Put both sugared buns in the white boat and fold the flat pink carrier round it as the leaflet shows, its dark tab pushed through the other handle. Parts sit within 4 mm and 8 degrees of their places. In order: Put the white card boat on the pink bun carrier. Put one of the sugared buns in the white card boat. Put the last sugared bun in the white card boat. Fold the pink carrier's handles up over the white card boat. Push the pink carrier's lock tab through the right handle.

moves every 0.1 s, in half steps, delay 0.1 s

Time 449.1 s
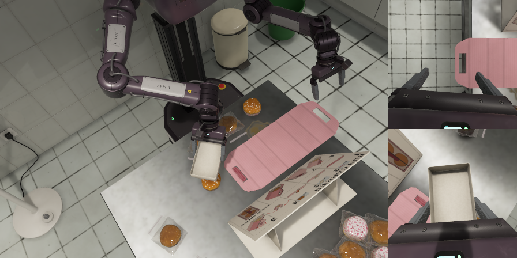C557 R477762385491589456402500520094e416675410 L590761444517594470413500451110e529722529

R608500530500462500500
R608502530499462498500
R607504533499464498500
R607506533499464498500
R607508533501462497500
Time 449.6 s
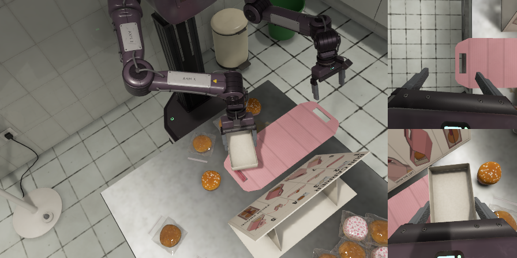C557 R508763393507589455401500484094e434676413 L590762444517594470413500451110e529722529

R604514532502462499500
R603518530500464500500
R596524529499466498500
R586526527499468498500
R559522521499476498500
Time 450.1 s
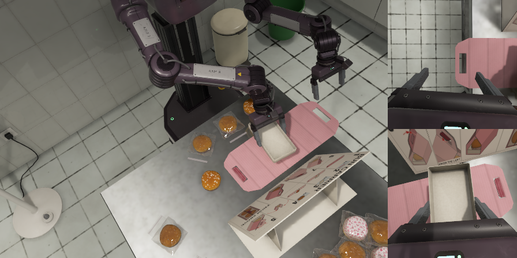C557 R536769401521589461412500452094e452678421 L590762444516594470413500451110e529722529

R533512513501486497500
R511504504501494497500
R501500502
hold
hold
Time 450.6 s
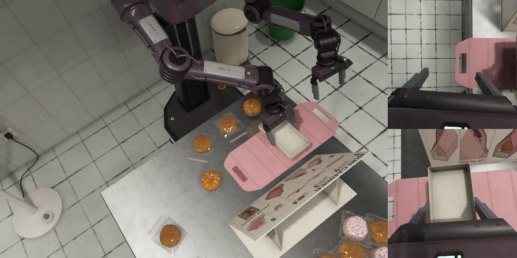C557 R543772403526589463417501444094e455679423 L590762444516594470413500451110e529722529

hold
hold
R496498500
R493500499
hold
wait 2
